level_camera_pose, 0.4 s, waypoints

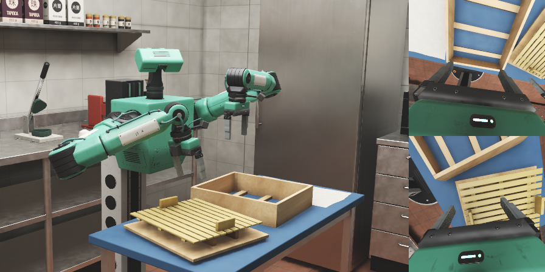R -34 414 1661, 25 97 6, 65 -12 -75, 110. L 125 315 1887, 0 100 0, -55 0 -84, 110. Base. Camera 578, 0 17 99, 100 -2 0
R491603665525597506565488425110 L531579722500600500445500416110 B500500500

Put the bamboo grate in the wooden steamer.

R488603664522597505565489425091 L533577726500600500446500416110
